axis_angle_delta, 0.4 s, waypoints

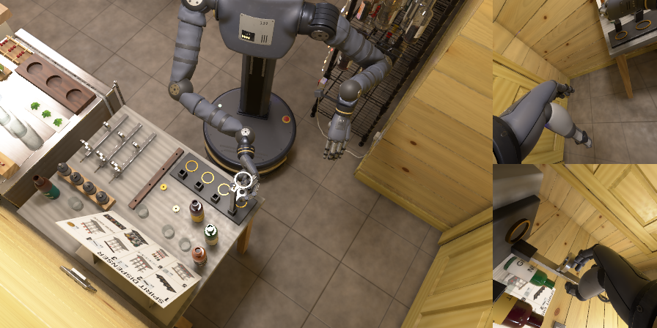R 671 60 148, 92 -39 -2, 39 92 0, 31, tips 15 24 124, 24 69 125, 7 70 125, -9 40 66, -21 39 59. L 394 347 145, 0 0 -100, -100 0 0, 96, tips 15 12 123, 21 -106 124, 4 -106 125, -13 -107 122, -28 -104 102. Base. Camera 1155 137 1463, -42 -5 -91, -21 98 4

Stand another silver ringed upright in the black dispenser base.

right position: -5.8 1.8 0.1; rotation: 0.15 0.98 -0.15 3.0; gripper: 3.1; thumb: 0.0 0.0 0.0; index: 0.0 0.0 0.0; middle: 0.0 0.0 0.0; ring: 0.0 0.0 0.0; little: 0.0 0.0 0.0
left position: 0.0 0.0 0.0; rotation: 0.45 -0.82 0.35 0.1
base: 0.0 0.0 0.0
